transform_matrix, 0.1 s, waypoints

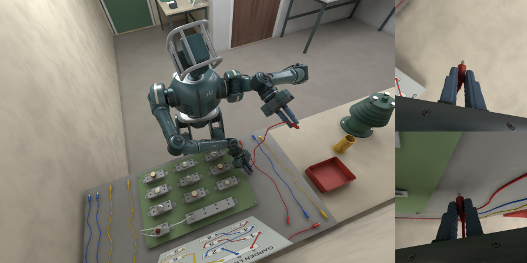R 453 221 34, 58 43 -69, -69 72 -13, 12. L 461 316 460, 86 37 -34, 7 57 82, 12. Base. Camera 825 -59 1005, -60 2 -80, 16 98 -9
right matrix: -0.440 -0.685 0.581 0.453 -0.551 0.717 0.428 0.221 -0.709 -0.132 -0.693 0.034; gripper: 0.012
left matrix: -0.498 0.072 0.864 0.461 0.730 0.573 0.373 0.316 -0.468 0.816 -0.339 0.460; gripper: 0.012
base: 0.000 0.000 0.000

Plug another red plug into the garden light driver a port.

right matrix: -0.437 -0.683 0.585 0.453 -0.548 0.718 0.429 0.221 -0.713 -0.134 -0.688 0.080; gripper: 0.000
left matrix: -0.498 0.073 0.864 0.461 0.730 0.573 0.373 0.311 -0.468 0.816 -0.339 0.450; gripper: 0.000
